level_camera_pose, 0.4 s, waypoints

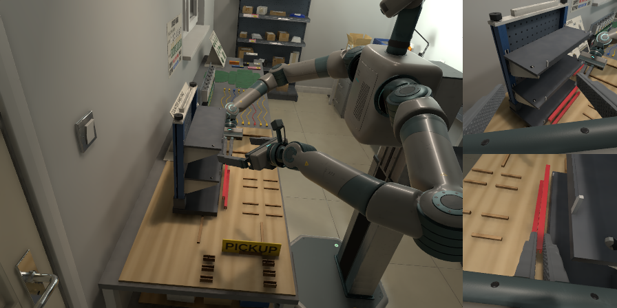R 35 781 1189, -3 64 -77, -100 0 4, 11. L 57 505 844, -57 39 72, 74 -13 65, 128. Base. Camera 861, 4 53 85, 100 -7 0
R509695547497564423400500504011 L514626461443539572574487565128 B500500500

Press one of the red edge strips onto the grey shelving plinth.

R504699548496565424400499505000
